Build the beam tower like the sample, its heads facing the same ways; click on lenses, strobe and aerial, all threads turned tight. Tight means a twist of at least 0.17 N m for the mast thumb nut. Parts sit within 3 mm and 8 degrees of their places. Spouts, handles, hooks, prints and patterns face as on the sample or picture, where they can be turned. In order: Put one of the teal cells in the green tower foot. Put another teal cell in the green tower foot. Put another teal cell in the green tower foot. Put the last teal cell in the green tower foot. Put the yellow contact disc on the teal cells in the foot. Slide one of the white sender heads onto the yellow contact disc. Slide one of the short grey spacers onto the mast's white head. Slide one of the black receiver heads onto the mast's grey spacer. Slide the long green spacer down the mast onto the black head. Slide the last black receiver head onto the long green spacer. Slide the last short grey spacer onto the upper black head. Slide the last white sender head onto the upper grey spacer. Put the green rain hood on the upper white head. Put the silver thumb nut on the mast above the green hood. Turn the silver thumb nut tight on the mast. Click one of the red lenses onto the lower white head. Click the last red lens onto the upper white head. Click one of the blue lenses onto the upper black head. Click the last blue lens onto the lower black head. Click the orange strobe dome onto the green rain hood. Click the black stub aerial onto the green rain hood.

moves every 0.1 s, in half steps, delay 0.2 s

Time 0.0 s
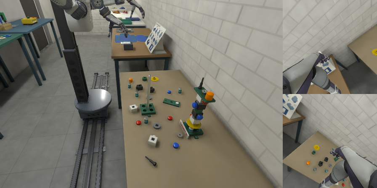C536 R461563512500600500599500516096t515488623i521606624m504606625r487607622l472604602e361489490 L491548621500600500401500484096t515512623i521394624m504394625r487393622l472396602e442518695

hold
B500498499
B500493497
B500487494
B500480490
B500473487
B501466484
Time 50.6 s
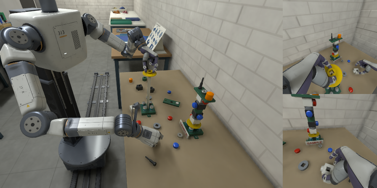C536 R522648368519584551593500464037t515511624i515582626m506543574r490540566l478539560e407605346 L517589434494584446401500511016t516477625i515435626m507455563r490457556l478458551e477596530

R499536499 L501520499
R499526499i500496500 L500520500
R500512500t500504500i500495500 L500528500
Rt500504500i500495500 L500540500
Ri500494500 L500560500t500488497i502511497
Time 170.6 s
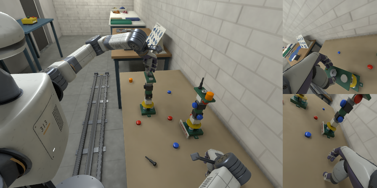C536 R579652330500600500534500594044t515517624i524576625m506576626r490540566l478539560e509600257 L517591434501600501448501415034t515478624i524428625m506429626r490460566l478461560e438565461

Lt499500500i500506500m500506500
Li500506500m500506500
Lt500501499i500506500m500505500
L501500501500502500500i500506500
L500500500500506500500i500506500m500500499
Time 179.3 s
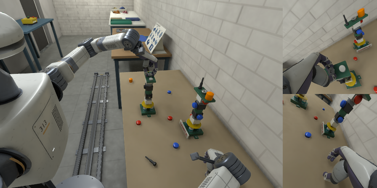C536 R578652330500600500534500594044t515517624i524576625m506576626r490540566l478539560e509600257 L516594433500600500404500471018t519471624i524437625m505439624r491460561l479460555e424571465

L501506499500586500500t494476492m501508497r500499498l500499498
L501506499499570499500
L501506499499544499500e507496498
L501506499500522500500t493476492r499499499l500499499
hold
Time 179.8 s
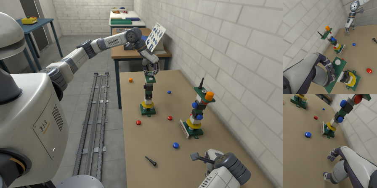C536 R579652330500600500534500594044t515517624i524576625m506576626r490540566l478539560e509600257 L516594433500600500408500539018t519471624i523436625m506439625r490459558l479460552e421573466

Lt492476492r499499499l500499499
hold
Lt491476491r500498499
hold
hold
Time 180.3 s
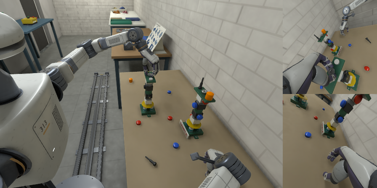C536 R579652330500600500534500594044t515517624i524576625m506576626r490540566l478539560e509600257 L516594433500600500412500547018t518471625i523436625m506439625r490458556l478458551e422572466

hold
hold
L503504500t495484495i499508498m500506498
L503502500t499496499i500502499m500501499
L503500500t500502500i500498500m500499500
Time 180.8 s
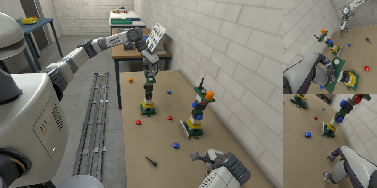C536 R579652330500600500534500594044t515517624i524576625m506576626r490540566l478539560e509600257 L516594433500600500412500547019t516471624i523437625m506438625r490457556l478458551e422572466

L501496499500500497500t500503500i500496500m500496500
L501488499500486497500t499506500i500493500m500492500r500501501l500500501
L500482500500470500500t499506499m500490500r500502504l500502504
L500486500500448500500t499504499m500494500r500501503l500501503
L500494500500430500500t499501500r500501506l501502505
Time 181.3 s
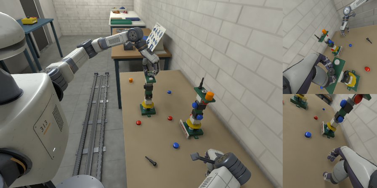C536 R579652330500600500534500594044t515517624i524576625m506576626r490540566l478539560e509600256 L517593433500600500410500544027t516476625i524432625m506434625r490457556l478458551e422572466

L500500500500422500500l501500503
L500500500500420500500r500500502l500500503
L500500500500420500500t500499500r500500502l500500502
L500502500500420500500r500500502e539480489
L501512499500436500500
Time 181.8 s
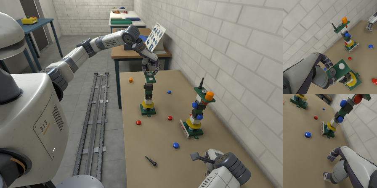C536 R579652330500600500534500594044t515517624i524576625m506576626r490540566l478539560e509600257 L516591433500600500401500486035t515479625i524429625m506428625r490459563l478460557e422571466

L501520499501454499500t500495500i500505500m501504500r500501502l501501502
L500520500500476500500r500501502
L501510501t500495500i500505500m500504500
Lt500495500i500505500m500504500
Lt500495500i500505500m500504500
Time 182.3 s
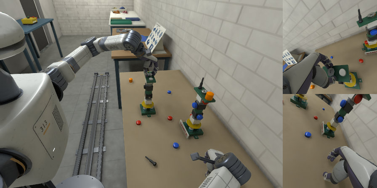C536 R579652330500600500534500594044t515517624i524576625m506576626r490540566l478539560e509600257 L517594433501600500419501441030t515476625i524432625m507431625r490460565l479461560e429568464

Lt500495500i500505500m500504500
Lt500499500i500505500m500505500
L501506501500504500500i500500499m500505500
L501506501500512500500t500493498i499503499m500501499
L499506501500538500500t501482496i499507498m499504498r500499498l500499498
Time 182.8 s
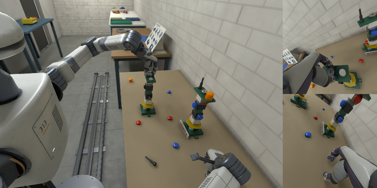C536 R579652330500600500534500594044t515517624i524576625m506576626r490540566l478539560e509600257 L517593433501600500420501440022t515474625i524438626m506437625r490460566l479461560e430568464

L499506501500566500500t502474492i498511497m499508496r500500497l501500497
L500506500500580500500t501473491i498513496m500510496l501500497
L501506501500584500500t498475491i498514495m500509496r500500497l501500497
L501506499500586500500r500500497e475506504
L501506499500586500500t494476491m500507497l500500497
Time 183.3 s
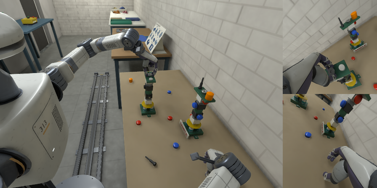C536 R578652330500600500534500594044t515517624i524576625m506576626r490540566l478539560e509600257 L516594433500600500402500482018t520472625i524437626m506439624r490460563l479461557e423571466

L501506499500584500500t493476491r500500497l500500498
L501506499499586501500
L501506499499586501500t492476492r500499497l500499498
L501506499499580499500
L500504497499558499500t490476491r500499498l500499498
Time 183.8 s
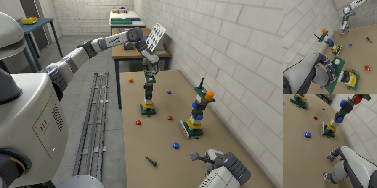C536 R579652330500600500534500594044t515517624i524576625m506576626r490540566l478539560e509600257 L517594433500600500415500552017t521471624i524438625m505439624r490460559l479461554e422572466

L500504497500532500500
L498504496500514500500t487477491m501505497r499499499l500499499
hold
Lt485477491m501505498r500499499l500499499
hold
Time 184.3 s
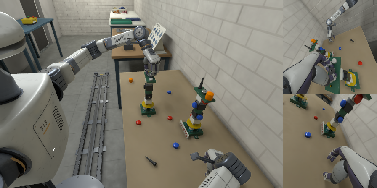C536 R579652330500600500534500594044t515517624i524576625m506576626r490540566l478539560e509600257 L517594433500600500436501577016t522470624i524437626m505440624r490458557l478459551e428573465

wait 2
Le506512500
Le511530499
L503504500500504500500e518534498
Li498512496m501508496r499499500e518532498
Re500500500 Le518534495
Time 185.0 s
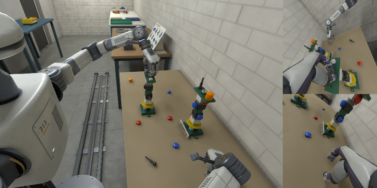C536 R578652330500600500534500594044t515517624i524576625m506576626r490540566l478539560e509600257 L516594433500600500437500577017t519470624i524439625m505438625r490458556l478459551e429576465

Le517540493
Le521540492
Le522540490
Le528542487
Le526542486
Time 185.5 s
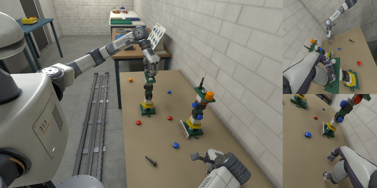C536 R579652330500600500534500594044t515517624i524576625m506576626r490540566l478539560e509600257 L516594433500600500437500577017t519470624i524439625m506438624r490457556l478458551e433584463

Le529544483
Le533546478
Le537548474
Le531538477
hold
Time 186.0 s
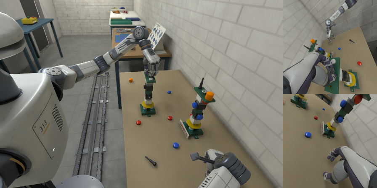C536 R579652330500600500534500594044t515517624i524576625m506576626r490540566l478539560e509600257 L516594433500600500437500577017t519470624i524439625m506438624r490457556l478458551e440595460

hold
hold
L503506503t492484495i499508498m500506498
Lt497495499i500502500m500502500e493496505
Lt500501500i500499500m500499500
L501504501t500503500i500496500m500497500
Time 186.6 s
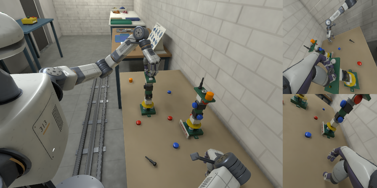C536 R578652330500600500534500594044t515517624i524576625m506576626r490540566l478539560e509600257 L516594433500600500437500577017t520471624i524439625m506438625r490457556l478458551e444600457

L501486501t498505500i500493500m500494500e499482504
L497466500t496509500i500488500m500490500r500502504l500501501e493464510
L470462500499498499500t495508500m500492500r500501504l501502505e471464520
L438478498500494500500t496504500i499495500r500502507l500501504e441482527
L411504498499492499500t498504500i499496500m500495500l501501506e400498534
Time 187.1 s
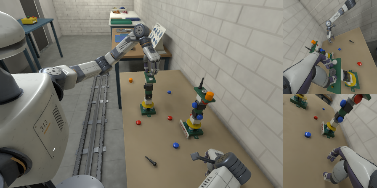C536 R579652330500600500534500594044t515517624i524576625m506576626r490540566l478539560e509600257 L516590433500600500437500578033t518478625i524429626m506429625r490458558l478459551e443595458

L399526495499492499500r500499503e366494535
L407544489500492500500r500500502l501501504
L423552484500492500500r500500502l500500502
L445564472499492501500
L465582458499492501500
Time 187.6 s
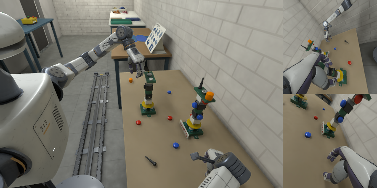C536 R579652330500600500534500594044t515517624i524576625m506576626r490540566l478539560e509600257 L494594431501600500432500573044t515483624i523424625m506423625r490459564l479461559e417591466

L492596449500492500500
L513598447499490499500
L530598446499490499500
L538594448499490499500
L541594445500490500500
